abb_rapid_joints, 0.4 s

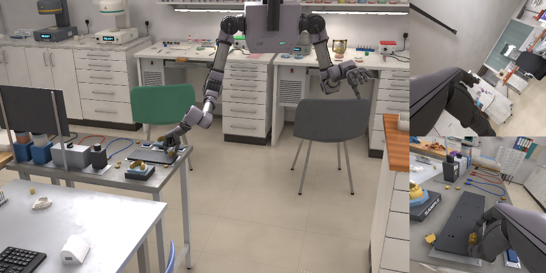R joints 11 15 70 -23 -79 125, 463 -517 32, 34 -9 -94, -44 -89 -7, 19, tips 15 24 124, 23 71 127, 5 43 74, -11 40 66, -27 37 59. L joints 0 18 125 0 -35 0, 559 338 376, 80 19 -57, -60 25 -76, 96, tips 15 12 123, 26 -105 124, 5 -106 125, -16 -106 122, -40 -102 103. Torso joints 718. Base. Camera 2367 -212 958, -91 -6 -40, -6 100 -3
T_ROB_R: MoveAbsJ [10.7,15.4,69.7,-22.8,-79.4,124.9], vmax, fine, tool0;
T_ROB_R: g_MoveTo 18.7;
T_ROB_R: Set_thumb [15.4,23.5,124.0];
T_ROB_R: Set_index [22.6,71.1,126.6];
T_ROB_R: Set_middle [5.0,43.3,74.3];
T_ROB_R: Set_ring [-11.3,40.3,65.9];
T_ROB_R: Set_little [-27.0,37.3,59.4];
T_ROB_L: MoveAbsJ [0.0,17.8,125.1,0.0,-35.1,-0.4], vmax, fine, tool0;
T_ROB_L: g_MoveTo 96.0;
T_ROB_L: Set_thumb [15.0,12.0,123.1];
T_ROB_L: Set_index [25.9,-105.4,124.4];
T_ROB_L: Set_middle [5.0,-106.2,125.3];
T_ROB_L: Set_ring [-16.1,-106.3,121.7];
T_ROB_L: Set_little [-39.7,-102.0,103.2];
Set_torso [718.4];
Set_base [0.0,0.0,0.0];

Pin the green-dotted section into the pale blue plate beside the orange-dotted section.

T_ROB_R: MoveAbsJ [7.8,17.0,74.8,-21.8,-76.8,114.0], vmax, fine, tool0;
T_ROB_R: g_MoveTo 14.5;
T_ROB_R: Set_thumb [15.4,25.5,124.0];
T_ROB_R: Set_index [22.5,66.4,125.2];
T_ROB_R: Set_middle [5.0,43.3,73.7];
T_ROB_R: Set_ring [-11.5,40.1,65.4];
T_ROB_R: Set_little [-27.3,37.2,58.8];
